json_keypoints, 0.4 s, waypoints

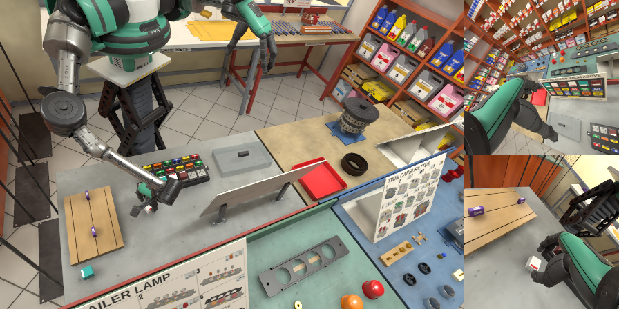R 364 -366 57, 0 0 -100, -96 27 0, 43, tips 15 17 124, 24 76 125, 6 76 125, -10 40 66, -21 39 59. L 490 -85 555, 0 0 -100, -100 0 0, 96, tips 15 12 123, 21 -106 124, 4 -106 125, -13 -107 122, -28 -104 102. Base. Camera 710 -685 871, -20 64 -74, 86 48 19
{"right": {"points": [364.1, -365.8, 177.2, 394.3, -374.6, 57.2, 333.6, -357.6, 57.2], "thumb": [14.9, 17.5, 124.4], "index": [23.7, 75.5, 125.3], "middle": [6.1, 75.6, 125.3], "ring": [-10.0, 40.3, 66.0], "little": [-21.0, 39.3, 59.5]}, "left": {"points": [490.0, -84.6, 674.6, 431.9, -84.7, 554.7, 547.9, -84.8, 554.6], "thumb": [15.1, 12.0, 123.1], "index": [21.1, -105.7, 124.2], "middle": [4.0, -106.2, 125.3], "ring": [-12.5, -106.9, 121.6], "little": [-28.1, -104.4, 102.2]}, "base": [0.0, 0.0, 0.000]}

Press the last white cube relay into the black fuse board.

{"right": {"points": [363.1, -365.8, 156.0, 387.4, -372.9, 36.2, 340.3, -359.1, 35.9], "thumb": [15.0, 24.3, 124.3], "index": [23.7, 67.5, 125.3], "middle": [6.0, 67.6, 125.2], "ring": [-10.1, 40.4, 65.2], "little": [-21.4, 39.3, 58.7]}, "left": {"points": [490.1, -84.6, 674.5, 432.0, -84.8, 554.6, 548.0, -84.8, 554.5]}, "base": [0.0, 0.1, 0.000]}
